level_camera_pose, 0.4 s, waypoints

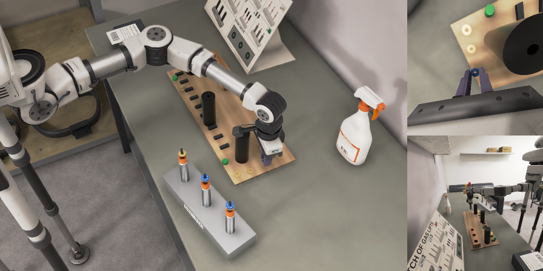R 131 1152 833, 0 100 0, -27 0 96, 19. Base. Camera 1209, -3 78 63, 100 4 0
R533788458500600500473500596019 B500500500

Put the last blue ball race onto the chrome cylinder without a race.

R524761456500600500466500594015
